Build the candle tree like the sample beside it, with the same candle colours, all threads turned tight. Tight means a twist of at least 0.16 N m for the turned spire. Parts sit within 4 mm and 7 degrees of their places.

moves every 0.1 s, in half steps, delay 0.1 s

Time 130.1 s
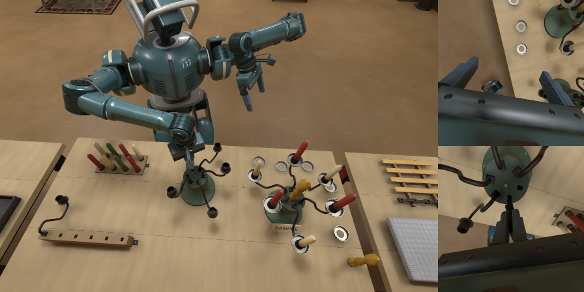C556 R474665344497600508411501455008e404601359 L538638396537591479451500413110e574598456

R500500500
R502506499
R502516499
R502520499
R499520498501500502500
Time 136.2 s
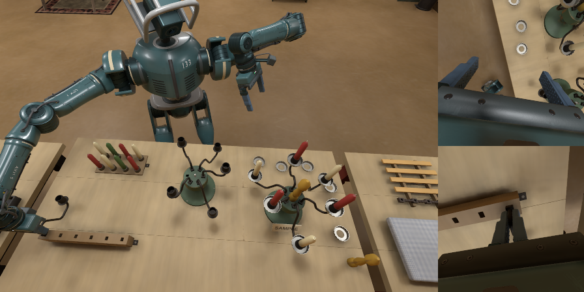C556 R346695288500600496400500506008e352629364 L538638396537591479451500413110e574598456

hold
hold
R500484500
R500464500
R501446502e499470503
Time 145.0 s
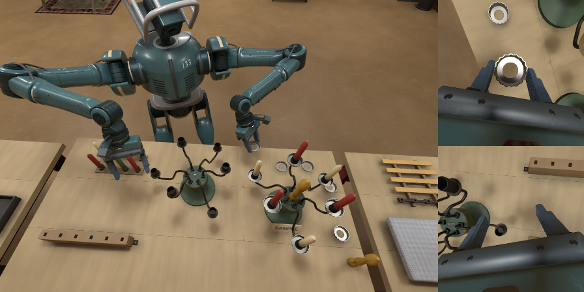C556 R430654324511591459403500474085e354599373 L537680372534591475441500419055e575615432

L392448461500518500500e440454420
L396454449500520500500e432462422
L401460434499522503500e431470429
L405466424499522503500
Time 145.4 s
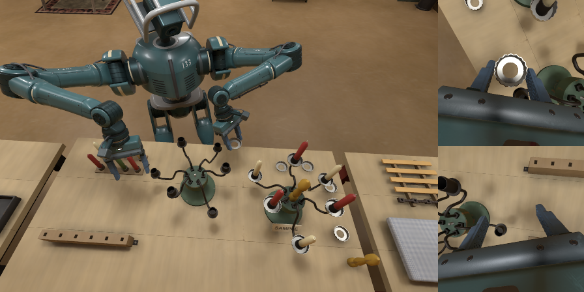C556 R430655324511591459403500474085e354599373 L512667363531591471430501429055e559604412

L414472414500522500500
L425476403500522500500
L436482394498522501500
L448486387498522501500
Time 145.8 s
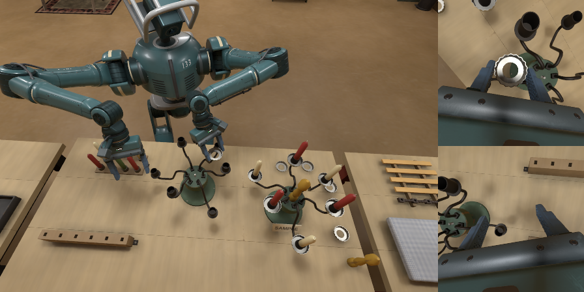C556 R430655324511591459403500474085e354599373 L496661347526591467420501439055e547602401

L470496381498520501500
L489508382498518501500
L509526398497514499500
L521540423497508499500
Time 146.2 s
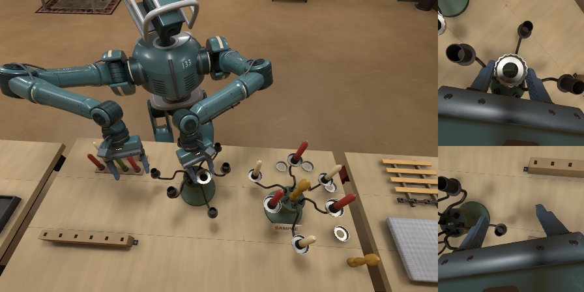C556 R430655324511591459403500474085e354599373 L488660322520591464412500452055e533607392

L523542454497504499500
L517538478
L508522493
L504508499
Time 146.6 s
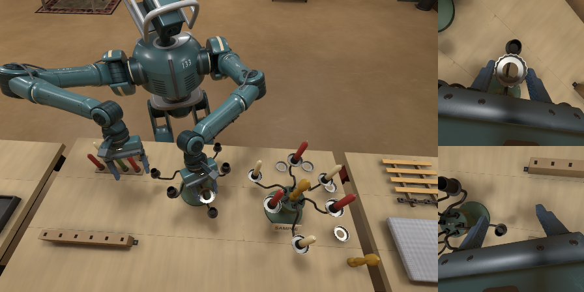C556 R430655324511591459403500474085e354599373 L490668311519591462410500456055e530614388

hold
hold
hold
hold
L509500479
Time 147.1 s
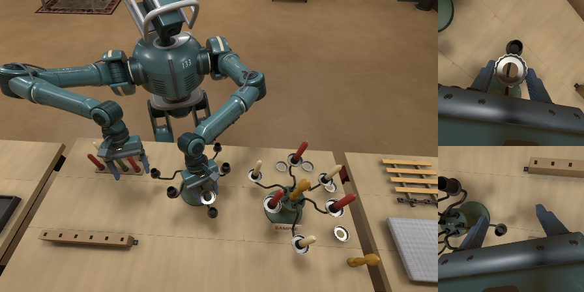C556 R430655324511591459403500474085e354599373 L491669311519591462410500455055e530614388

L519502460
L520504453
L518506458
L510506472
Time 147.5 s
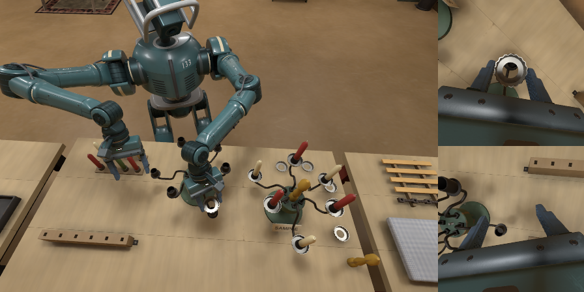C556 R430655324511591459403500474085e354599373 L494670303519591463411500455055e526617386

L506510487
L503516497
L500522500
L500516500
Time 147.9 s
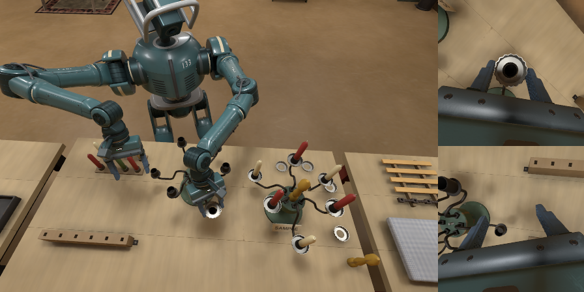C556 R430655324511591459403500474085e354599373 L495673300519591462411500455055e524620385

hold
hold
R478492494e485500510 L500516500
R452488487e466508522 L499530503
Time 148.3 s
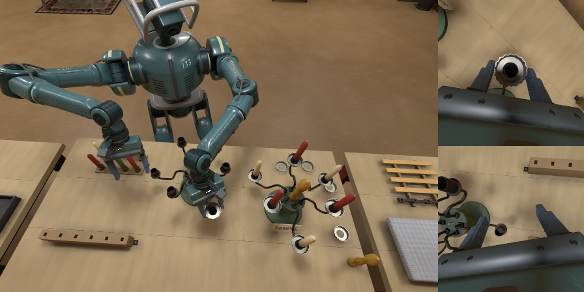C556 R430654324511591459404500474085e354599373 L495674300519591462410500455055e524620385

R428492481e449522529 L499528503
R416500478e444532531 L500514500
R431506482
R459510488 L500502500500500500515
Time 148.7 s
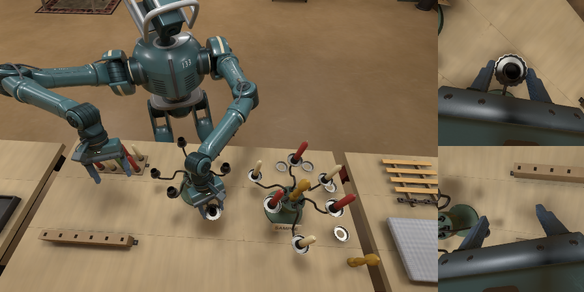C556 R414653320511591459403500474085e344603378 L495679300519591462411500455055e525622385

R483508494 L500502500
R495504498
hold
L500494500
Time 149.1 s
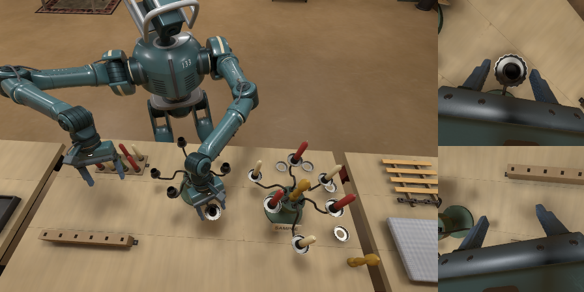C556 R411654319511591459403500474085e341606380 L495679300519591462411500455070e525623385

L500470500
L500442500
L498422505
L494410513500500500515
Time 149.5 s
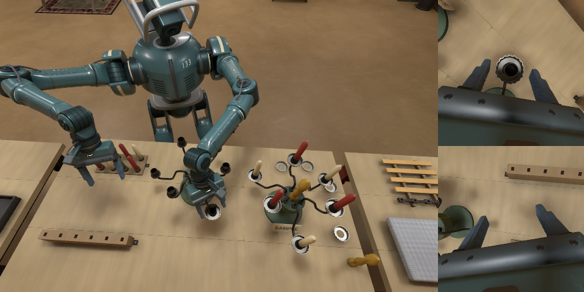C556 R411654319511591459403500474085e341606380 L495671300519591462411500455070e524620385

L493402531
L494400554500498500500
L505420582500496500500e551436542
L521448601501494502500
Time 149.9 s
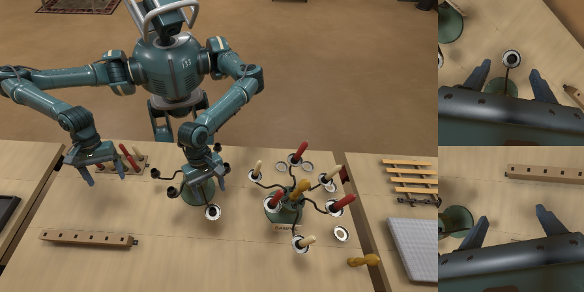C556 R411655319511591459403500474085e341606380 L494650309519590462411500455070e527609389

L541476608501492502500
L559496610502490499500
L572512605502490499500
L578524598503490501500
